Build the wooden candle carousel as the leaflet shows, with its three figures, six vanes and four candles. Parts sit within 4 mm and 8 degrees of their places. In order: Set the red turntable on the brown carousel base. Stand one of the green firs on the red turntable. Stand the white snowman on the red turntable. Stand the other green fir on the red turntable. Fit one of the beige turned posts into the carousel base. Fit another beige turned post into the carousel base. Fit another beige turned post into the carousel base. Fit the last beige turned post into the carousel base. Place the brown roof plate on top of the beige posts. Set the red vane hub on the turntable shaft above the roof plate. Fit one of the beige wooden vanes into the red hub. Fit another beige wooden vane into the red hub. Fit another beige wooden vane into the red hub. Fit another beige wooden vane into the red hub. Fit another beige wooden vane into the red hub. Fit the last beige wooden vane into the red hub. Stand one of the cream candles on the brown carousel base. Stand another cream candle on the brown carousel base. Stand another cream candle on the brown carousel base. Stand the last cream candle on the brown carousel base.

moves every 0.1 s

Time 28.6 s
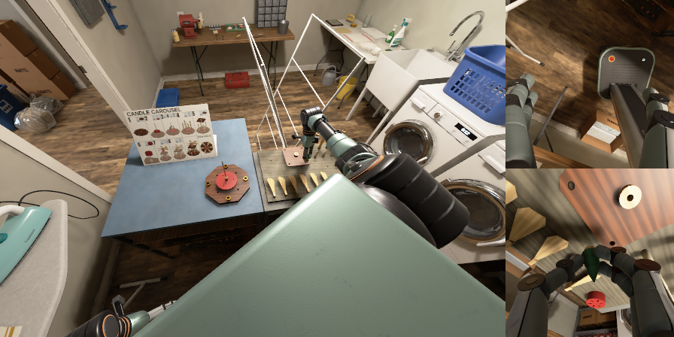C555 R568671385513597478546514588013t500485646i512513646m488516647e578600321 L421667226496600498581504558126t500575645i512426647m488426647e467618161

R446497498498503501500
R445498497498503501500
R445499497499503501500
R445499497499503500500
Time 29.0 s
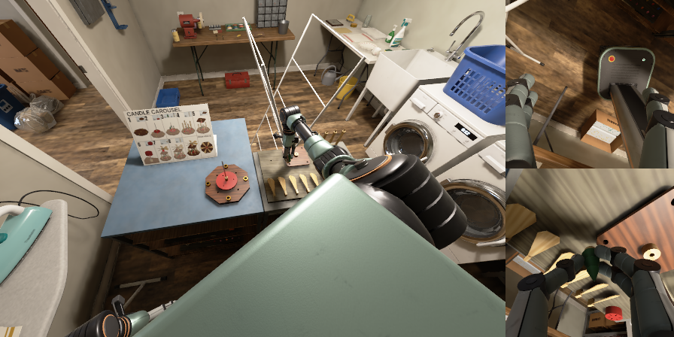C555 R544671385511596475549517585013t500485645i512514646m488516646e562605323 L421667226496600498581504558126t500575645i512426647m488426647e467618161

R446499497499503500500
R446499496500503500500
R445500496501503500500
R445499496501503500500
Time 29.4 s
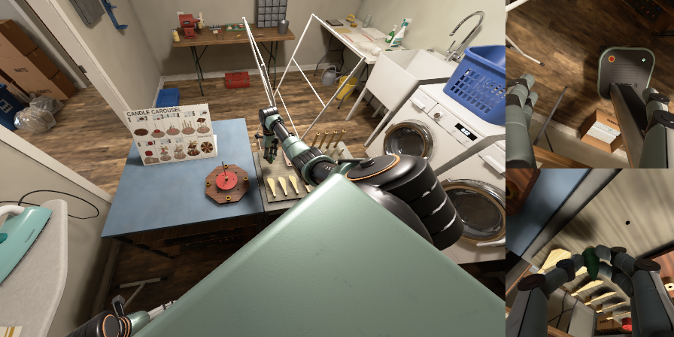C555 R520672384510596474553517583013t500485645i512514646m488516646e545607325 L421667226496600498581504558126t500575645i512426647m488426647e467618161

R445499496502503501500
R445499495503503501500
R445499495503502500500
R446498494504501500500
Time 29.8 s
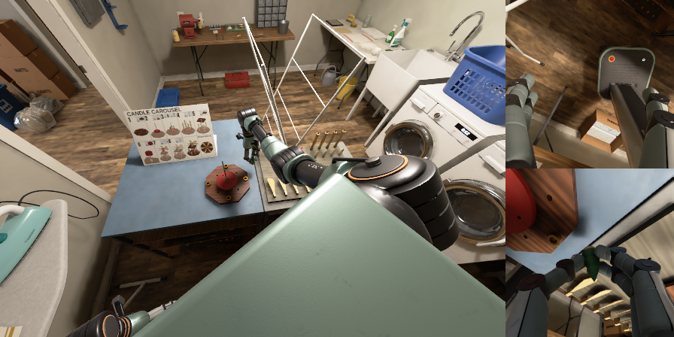C555 R496672383509597477556514582013t500485645i512514646m488516646e528605325 L421667226496600498581504558126t500575645i512426647m488426647e467618161

R446498492505500500500
R451498489505498500500
R455497488505495499500
R461498486505493499500
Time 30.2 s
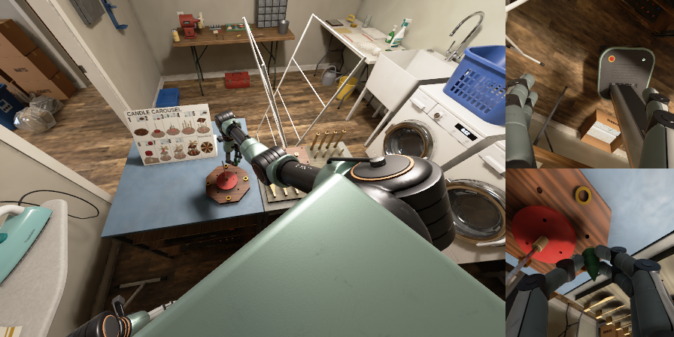C555 R475671379511598485552507585013t500485645i512514646m488516646e514602322 L421667226496600498581504558126t500575645i512426647m488426647e467618161

R468497486504491499500
R475498486504490499500
R481498487504489499500
R485499486504487498500
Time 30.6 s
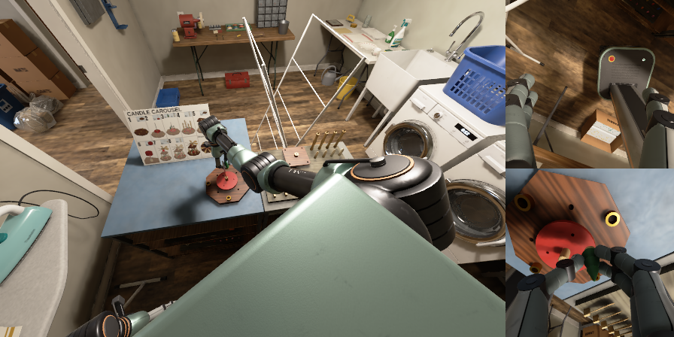C555 R465671373514599493538501593013t500485645i512514646m488516646e506602316 L421667226496600498581504558126t500575645i512426647m488426647e468618161

R487500485503486498500
R489500486503487498500
R493500488503488498500
R495501490503489499500
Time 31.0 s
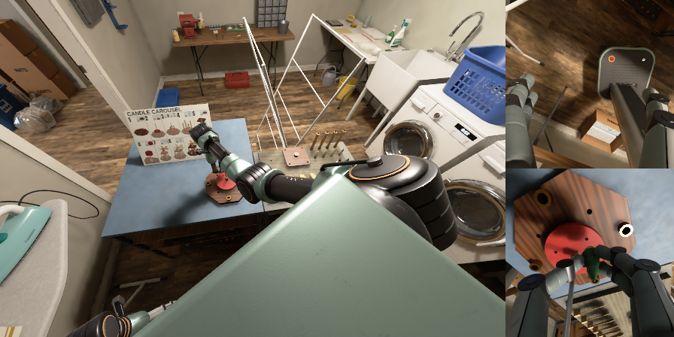C555 R460671368518598500519496598013t500485645i512514646m488516646e503605310 L421667226497600498581504558126t500575645i512426647m488426647e468618161

R497501492502492499500
R500504495501494499500
R501508497501496500500
R502509498
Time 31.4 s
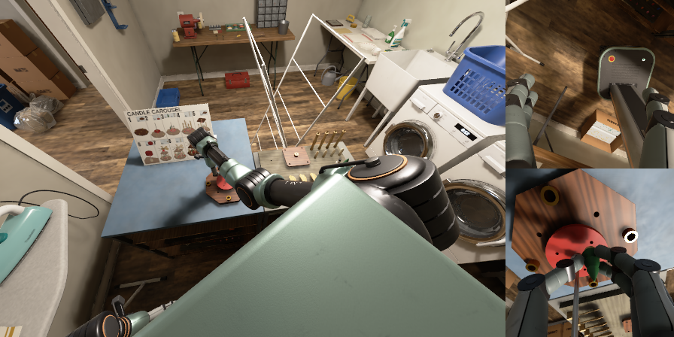C555 R460674367519598504511494599013t500485645i512514646m488516646e502608306 L421667226496600498581504558126t500575645i512426647m488426647e467618161

R501506499
R501502500500500500500
hold
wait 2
R501499499
